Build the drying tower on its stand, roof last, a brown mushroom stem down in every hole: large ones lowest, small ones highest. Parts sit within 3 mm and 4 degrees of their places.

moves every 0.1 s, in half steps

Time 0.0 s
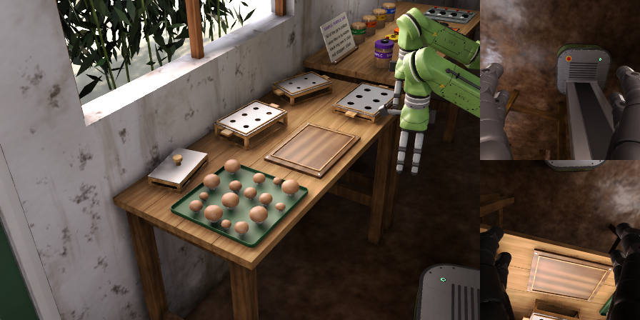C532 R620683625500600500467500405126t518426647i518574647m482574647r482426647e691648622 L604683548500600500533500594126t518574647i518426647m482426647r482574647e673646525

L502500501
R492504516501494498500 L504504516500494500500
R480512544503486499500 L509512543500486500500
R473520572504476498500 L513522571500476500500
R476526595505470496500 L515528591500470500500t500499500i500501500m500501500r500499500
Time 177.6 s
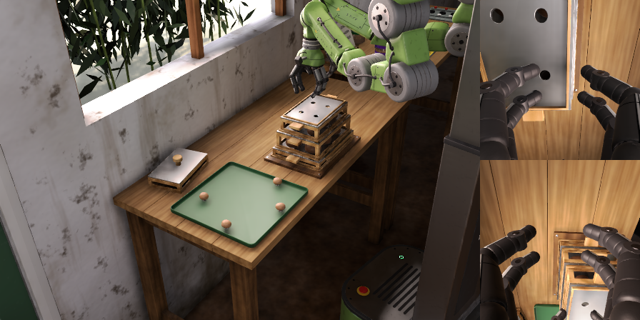C532 R562685696500600500586500448054t518465647i518535646m482535647r482465646e630643664 L546684654493599490420500561047t518531647i518468647m482469646r482531646e585644597

B471567511
Re497490501 B472566511
Re497490501 B473564510
Re497490501 B474561510
B475557509
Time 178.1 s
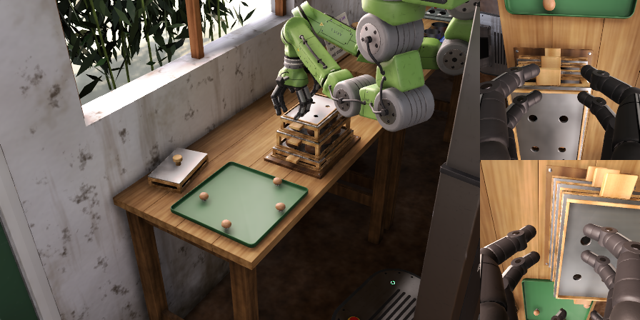C532 R544685659500600500588500452054t518465647i518535646m482535647r482465646e612643629 L529684617493599490418500558047t518531647i518468647m482469646r482531646e570644561

Re499490502 B478552508
Re499490502 B480547508
Re499490502 B482541507
Re497490501 B485535506
Re499490502 B489528504
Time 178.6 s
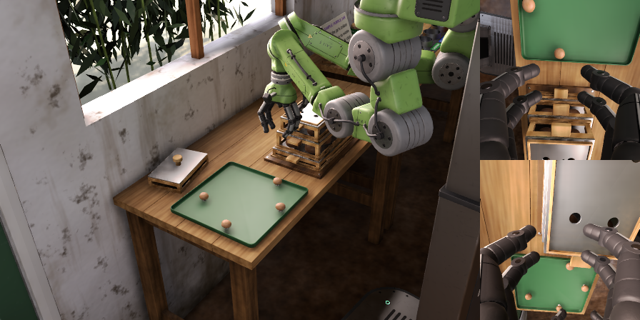C532 R532684634500600500589500454054t518465647i518535646m482535647r482465646e601643605 L519684591494599490417500555047t518531647i518468647m482469646r482531646e560644535

Re499490502 B491521503
B494513502
hold
Re498488499
Re498488499
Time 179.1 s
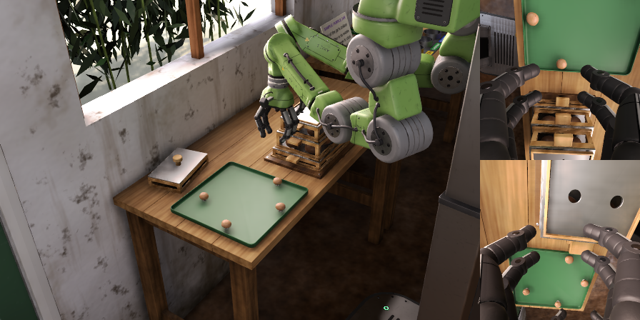C532 R530685629500600500589500454054t518465647i518535646m482535647r482465646e598643598 L517684587494599490416500555047t518531647i518468647m482469646r482531646e558644529

Re498488499
Re498488499
Re499490502
Re497490501
R501498498
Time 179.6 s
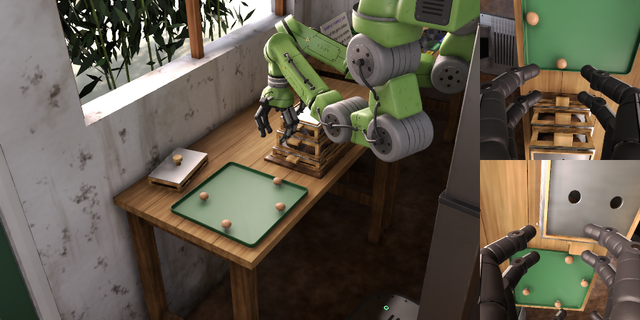C532 R530685629500600500589500454054t518465647i518535646m482535647r482465646e598643598 L517684586493599490416500555047t518531647i518468647m482469646r482531646e558644529

hold
hold
hold
R501500498 L501500498
R502506497e499508502 L502506497e499508502
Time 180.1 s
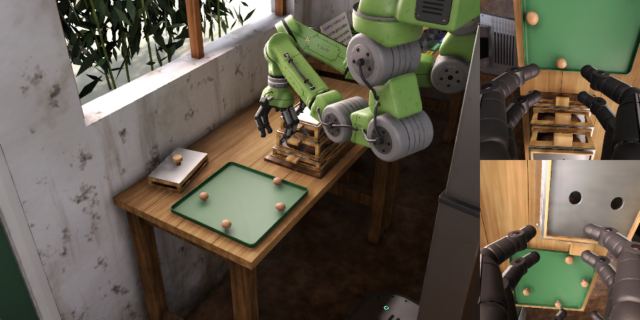C532 R530685630500600500589500454054t518465647i518535646m482535647r482465646e598643598 L517684587493599490417500555047t518531647i518468647m482469646r482531646e558644529

R502510497 L501510498
hold
R502500501
hold
hold
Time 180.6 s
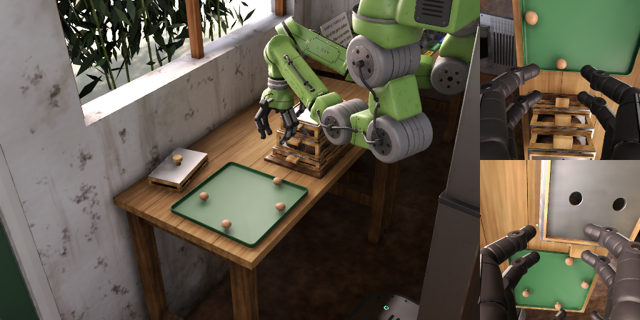C532 R530686630500600500589500454054t518465647i518535646m482535647r482465646e598644598 L517686587493599490416500555047t518531647i518468647m482469646r482531646e558646529

hold
R517490517 L501528498
R537482539 L499558497
R556486562 L498584496e502550492
R565496574 L497594498
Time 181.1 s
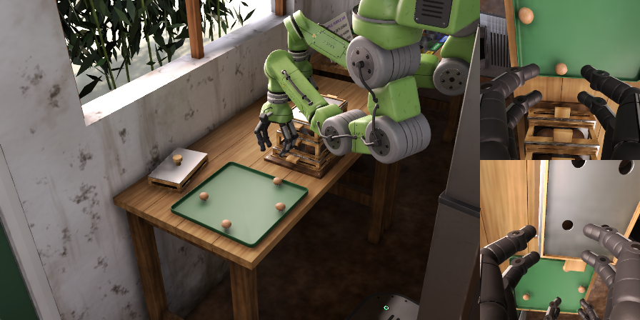C532 R539684639499600500589501454054t518465647i518535646m482535647r482465646e602643600 L516699586494599490417501555047t518531647i518468647m482469646r482531646e558652528

R571502580 L498600499
R571502580 L498592499
R571504580 L498576496
R571504580 L498554496
R570504577 L499526497
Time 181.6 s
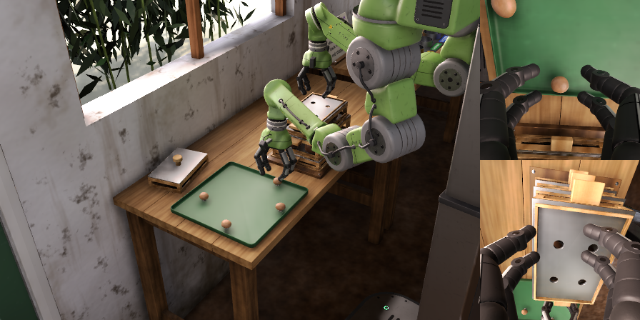C532 R557685661499600500589500454054t518465647i518535646m482535647r482465646e609643607 L515719586494599490416501555047t518531647i518468647m482469646r482531646e559663527

R570506577 L501508498
R571510580
R569514579
R569518579
R569522576
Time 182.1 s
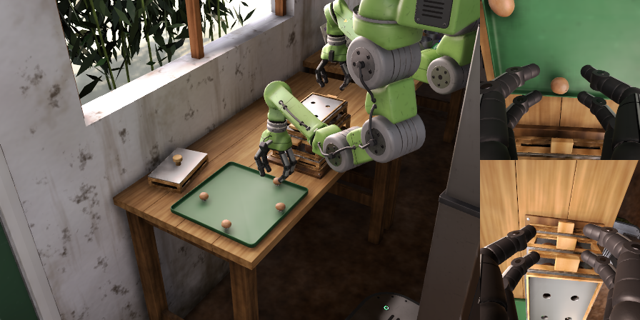C532 R575689682499600499589500454054t518465647i518535646m482535647r482465646e614643616 L515719586493599490417500555047t518531647i518468647m482469646r482531646e559664526

R569522576
R567522575
R567522575
R569524576
R569522576
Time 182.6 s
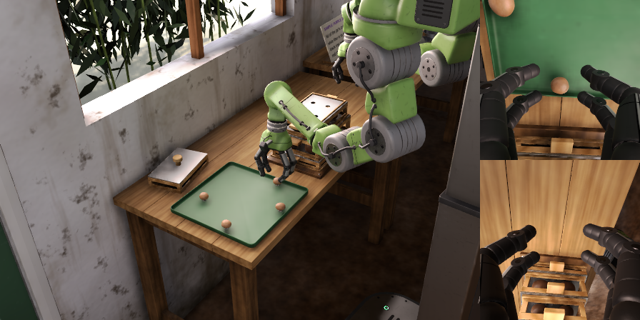C532 R593696702500600499589500454054t518465647i518535646m482535647r482465646e619642629 L516719586493599490417500555047t518531647i518468647m482469646r482531646e559664526

R567522575
R563520573
R559518565
R547514554
R534510537
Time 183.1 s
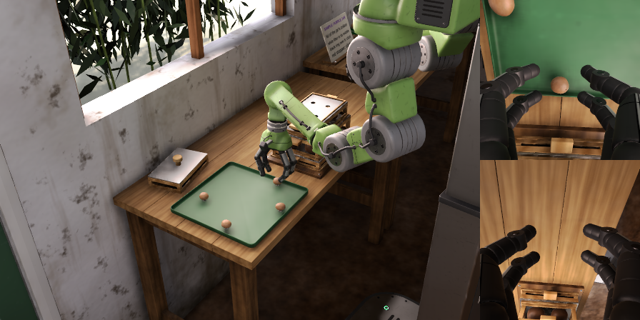C532 R608701720500600499589500454054t518465647i518535646m482535647r482465646e624637643 L516719586493599490417500555047t518531647i518468647m482469646r482531646e559664526

R516504516
R505498503
R499496497
hold
hold
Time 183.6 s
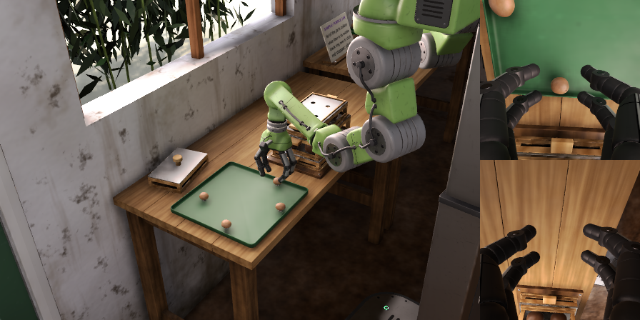C532 R610702722500600500589500454054t518465647i518535646m482535647r482465646e625636645 L516719586493599490417500555047t518531647i518468647m482469646r482531646e559664526

hold
R498498496 L500500496
R496498495 L499500495
hold
hold
hold
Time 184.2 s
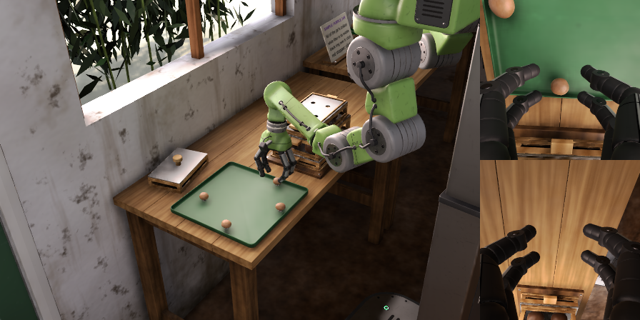C532 R609702721500600500589500454054t518465647i518535646m482535647r482465646e625637645 L515720586493599490417500555047t518531647i518468647m482469646r482531646e559664526

L501514498t500496500i500503500m500502500r500497500
L500530500t500497500
L501534498t500494499i500509499m500508499r500492499
L499528497t500496500i500504500m500504500r500496500
L499518497t500491500i500508500m500508500r500492500
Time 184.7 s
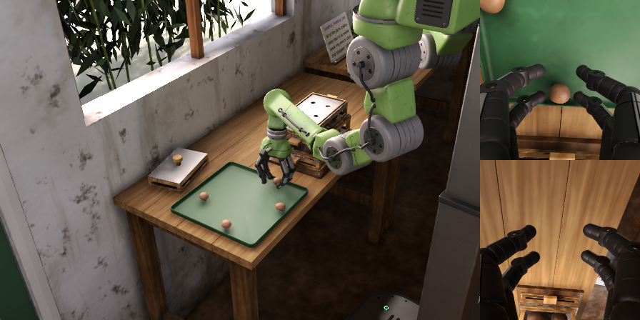C532 R609702721500600500589500454054t518465647i518535646m482535647r482465646e625637645 L515726586494599490417500555035t518526646i518475646m482474646r482526646e559666526

L499508497i500503500m500507501r500493501
Lt500496499i500507499m500506499r500494499
Lt500498500i500502500m500501500r500499500
Lt500496500i500505500
Lt500499500i500501500
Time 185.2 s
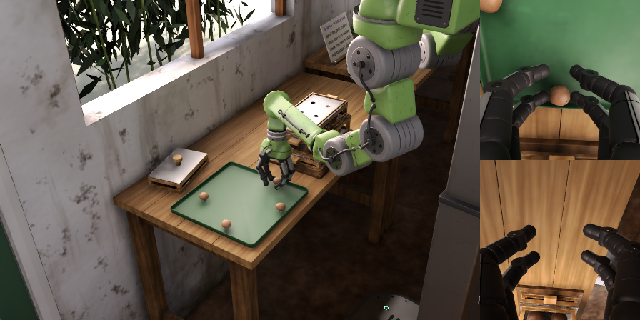C532 R609702721500600500589500454054t518465647i518535646m482535647r482465646e625637645 L515727586493599490417500555022t518519647i518480646m482478646r482521647e559666526

Lt500498499i500504499m500506499r500494499
Lt500497498i500506497m500509497r500491497
Li500506498
Lt500496499i500506498m500509497r500491497
Li500503500m500509498
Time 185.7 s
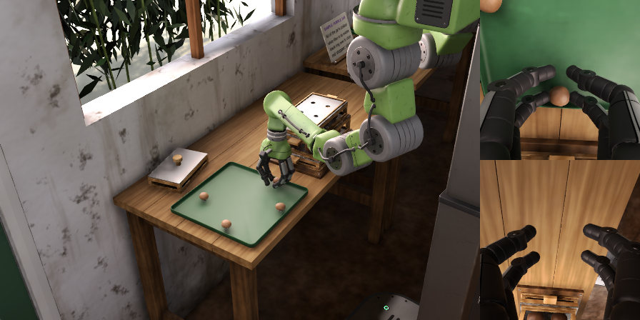C532 R609702721500600500589500454054t518465647i518535646m482535647r482465646e625637645 L515727586493599490417500555011t518514645i518487644m482480646r482520646e559666526

hold
hold
hold
L508472507500496500500
L514442520500492500500
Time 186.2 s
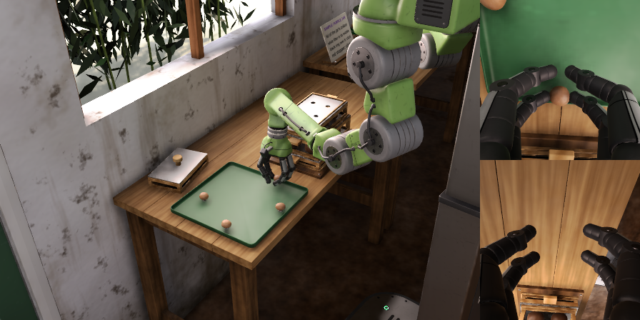C532 R609702721500600500589500454054t518465647i518535646m482535647r482465646e625637645 L516723588493599490416500554008t518513645i518489644m482480646r482520646e559666526

L521418536502486501500
L528410547501482498500
L534404553501480498500
L533402555501480498500
L533404555500478500500
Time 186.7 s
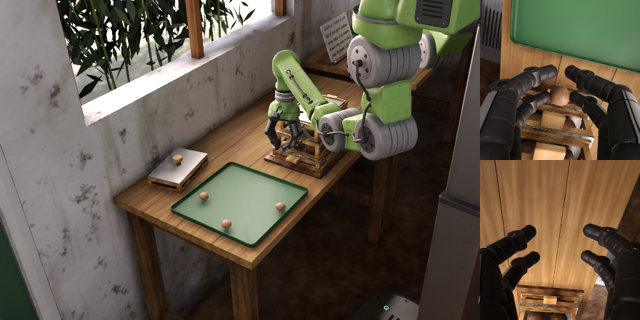C532 R609702721500600500589500454054t518465647i518535646m482535647r482465646e625637645 L524699601495599490408500539008t518513645i518489644m482480646r482520646e557655536

L534406556500478500500
L539416563501476498500
L545432573501472498500
L550460584501468498500
L557484592500464500500
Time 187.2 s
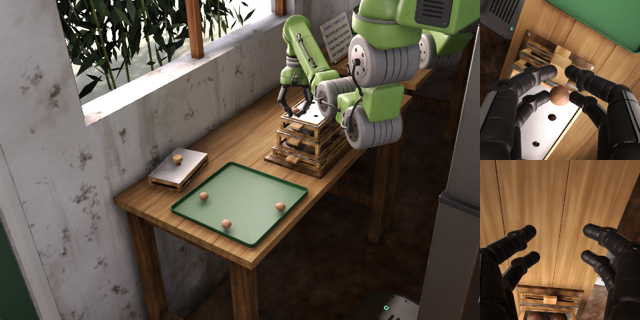C532 R609702721500600500589500454054t518465647i518535646m482535647r482465646e625637645 L536683620498599489401500514008t518513645i518489644m482480646r482520646e557641553

L559498596500462500500
L558502598503462499500
L557504595503464499500
R500496496 L554504588503466499500
L544510571503472499500
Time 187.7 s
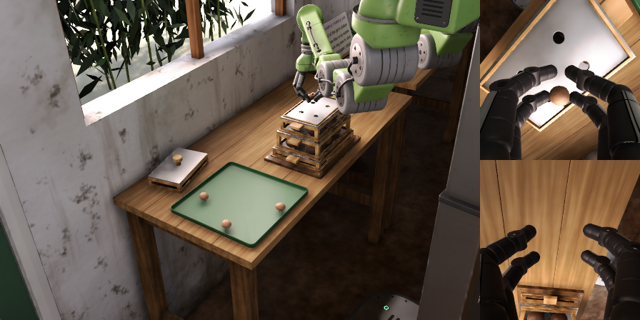C532 R609702722500600500589500454054t518465647i518535646m482535647r482465646e625637645 L551684646502599487402500481008t518513645i518489644m482480646r482520646e560638576

L530516548503480499500
L515514521503490499500
hold
hold
hold
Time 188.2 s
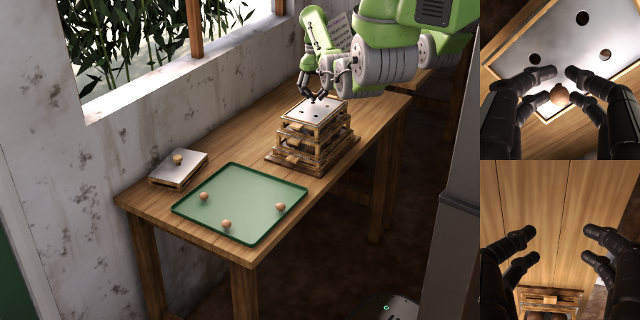C532 R609702721500600500589500454054t518465647i518535646m482535647r482465646e625637645 L554686651503599488403500475008t518513645i518489644m482480646r482520646e561636582

hold
hold
hold
hold
L500498493
hold
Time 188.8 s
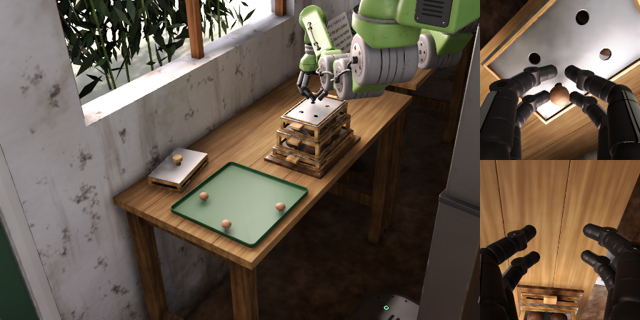C532 R609702722500600500589500454054t518465647i518535646m482535647r482465646e625637645 L553686651503599488403500475008t518513645i518489644m482480646r482520646e561636581

hold
hold
L501502494
L501506494
L501510494
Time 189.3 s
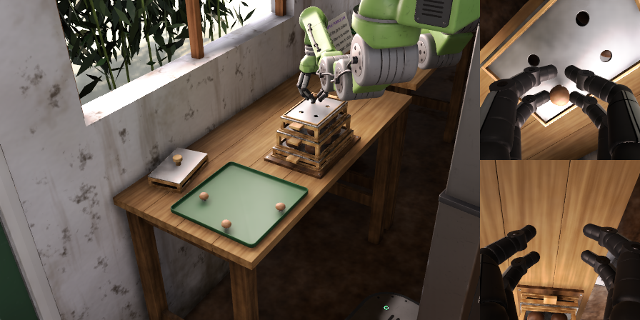C532 R609702721500600500589500454054t518465647i518535646m482535647r482465646e625637645 L554687650503599488403500475008t518513645i518489644m482480646r482520646e561637581

L500512496t500501500
L500510496t500504501i500496501m500504499r500495499
L500506496t500510502i500489502m500497500r500502500
Lt500513502i500485502m500493500r500507501
Lt500511501i500487501m500492500r500508500
